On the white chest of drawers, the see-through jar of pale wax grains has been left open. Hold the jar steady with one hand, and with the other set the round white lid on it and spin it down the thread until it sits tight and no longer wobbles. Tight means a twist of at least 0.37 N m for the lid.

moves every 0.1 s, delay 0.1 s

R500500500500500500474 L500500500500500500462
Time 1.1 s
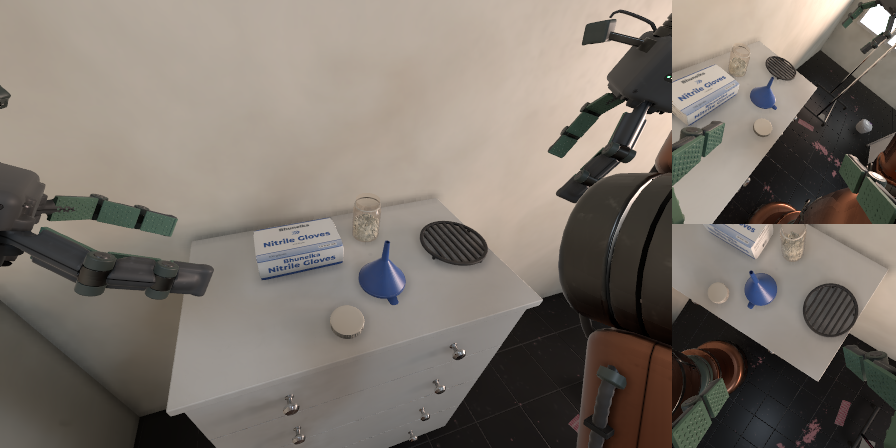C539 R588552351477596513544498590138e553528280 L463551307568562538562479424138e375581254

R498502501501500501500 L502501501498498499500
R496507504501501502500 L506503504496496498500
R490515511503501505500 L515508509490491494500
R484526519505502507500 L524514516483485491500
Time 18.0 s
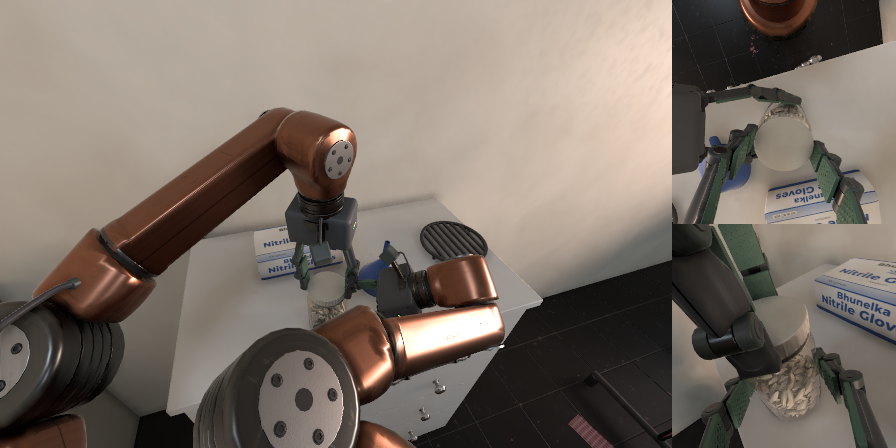C539 R498622338415550514516500599074e490562272 L497601337502600505403500524071e432566284

L499500500500502500520
hold
hold
hold
L501499499
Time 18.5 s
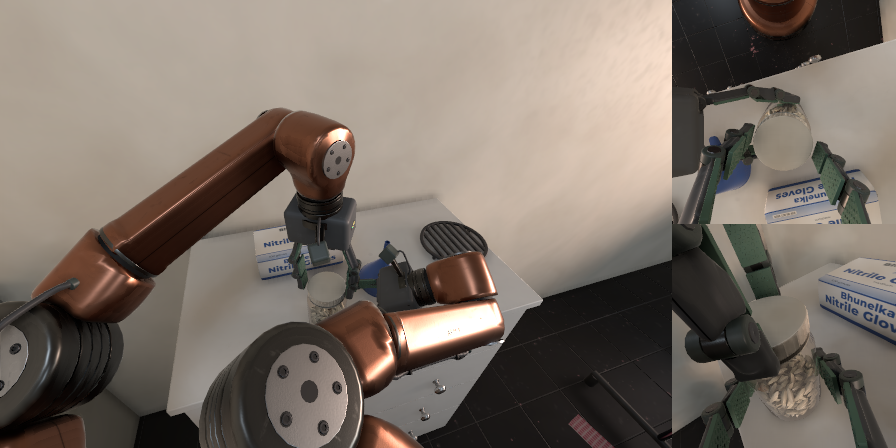C539 R498622338414550510512500599074e491561274 L497602337502600505403500525087e432566284

hold
hold
L500493499
L499485499
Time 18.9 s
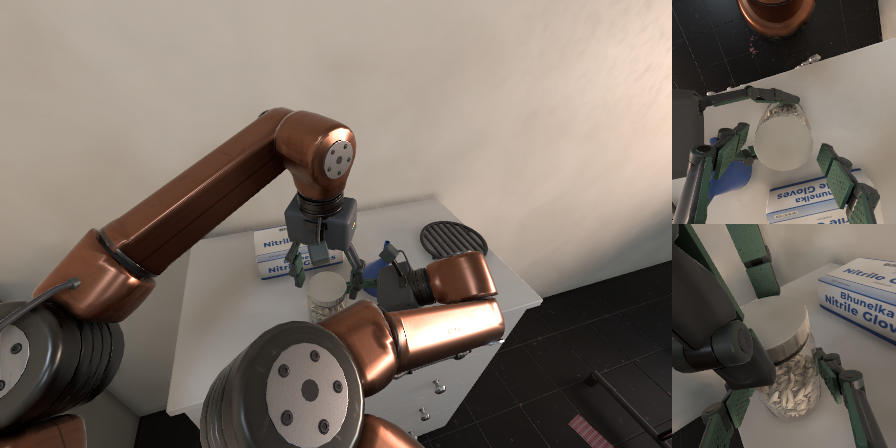C539 R498622338414550511512500599074e491561274 L497601337502600505403500526091e432566284

L497469499
R500499500 L493457497
R500494500 L482452494e503475483
R500487501 L469457490e489473479
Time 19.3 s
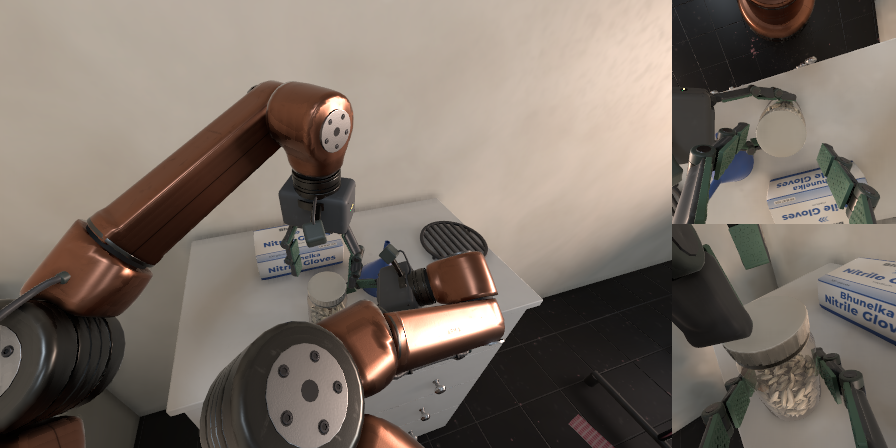C539 R498622338414550511512500599074e491561273 L495589336502600505403500526091e435560281

R502473506 L457467487
R504462513 L450478484
R509455527500504500500 L450488485
R514455540500509500500 L454494486e460494480
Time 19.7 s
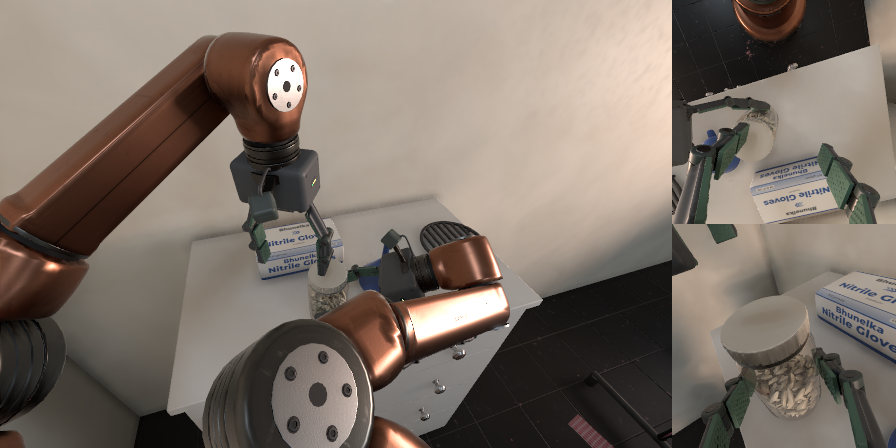C539 R499612342414551511513500599074e494557273 L480580332502600506403500526091e424555275

R519461551500512499500 L465497489e470494482
R522468557501514500500 L476498492e480495486
R523477562501514500500 L488499496
R524485565501515500500e521499528
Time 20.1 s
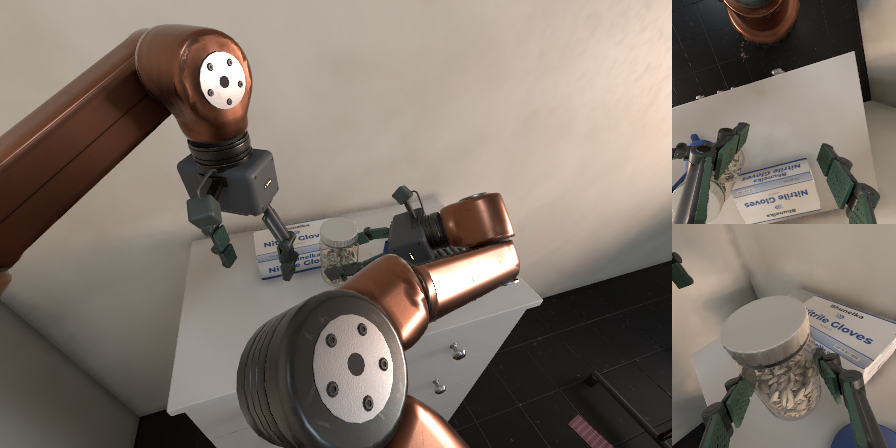C538 R506600360417551523526500596074e501554279 L470579329502600506403500526091e416554270

R524492567501515500500e521503531
R524497567501515500500e520507532
R524505566501515501500e519512534
R524512565501515501500e518516534
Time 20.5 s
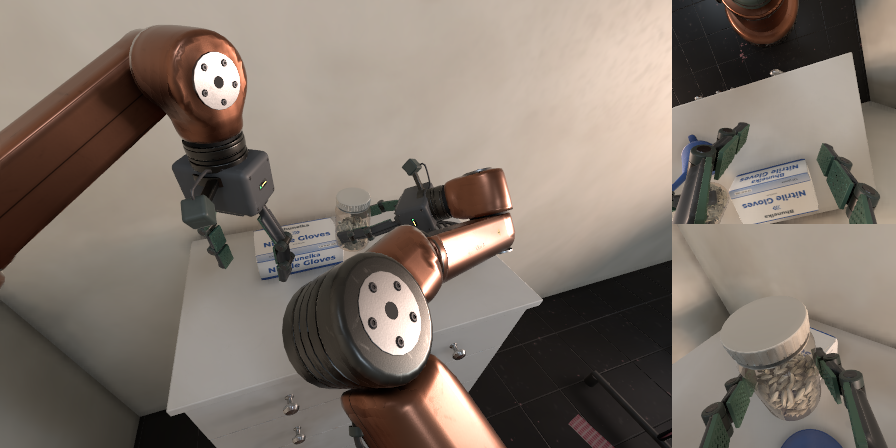C539 R513599382422552535541500591074e508556291 L470580329502600505403500526091e415554270

R523521563501515501500e516520533
R522528560502514501500e514523532
R519536552502512501500e511525529
R515540542502510501500e504533528 L500499499
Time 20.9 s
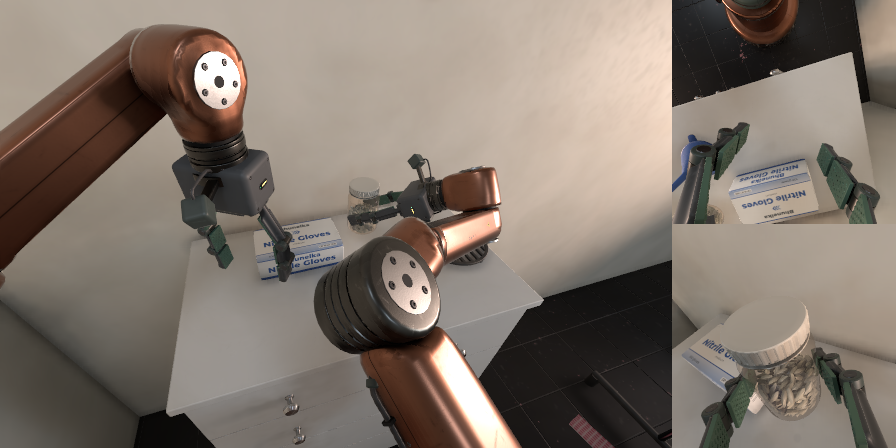C539 R521607402428551547554500584074e513563301 L470579329502600505403500526091e416553269

R510541528e498537524
R506538517e496534519
R503529508
R502519503500501500500
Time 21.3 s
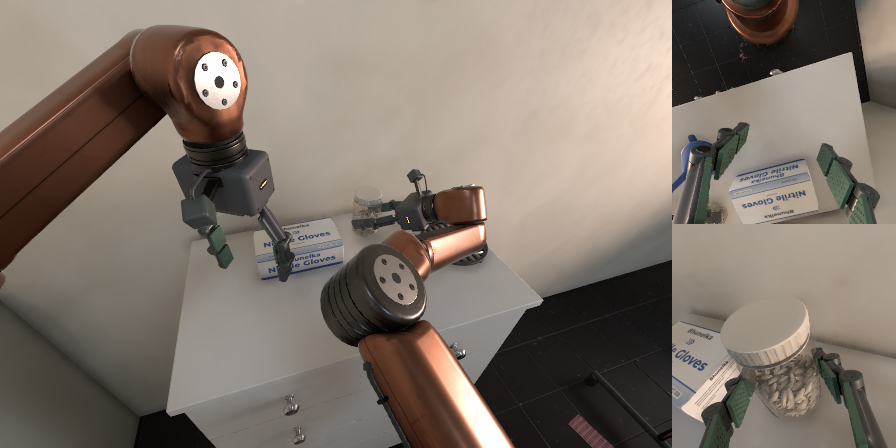C539 R523620410430550551559500581074e513574308 L470580329502600505403500526091e416554269

R501510501
hold
L500500499
hold
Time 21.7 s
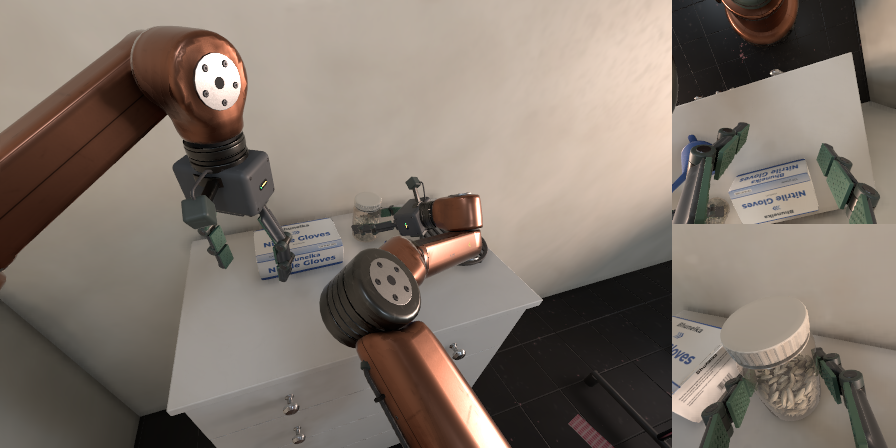C539 R523623411430550551559500581074e512575309 L470580329502600505403500526091e415554270

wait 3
L500499499
hold
hold
R500500499500500500530
hold
hold
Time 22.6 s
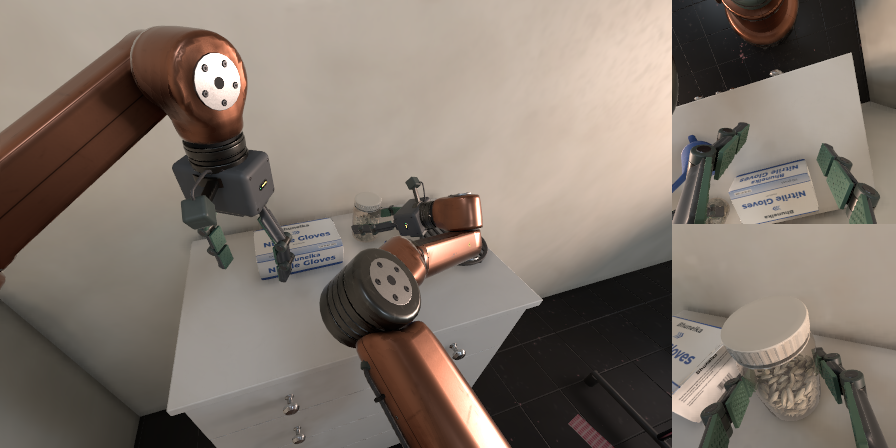C539 R524623411430550551559500581081e512575309 L470580329502600505403500526091e415554270

hold
hold
hold
hold
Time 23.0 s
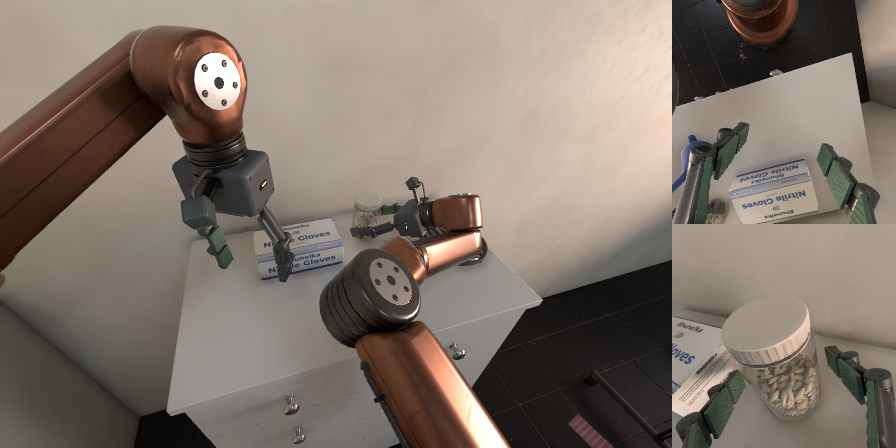C539 R523623411430550551559500581104e512575309 L470580329502600505403500526091e415554270

hold
R502498498
R506495495
R514489490
R524482483
R531477477
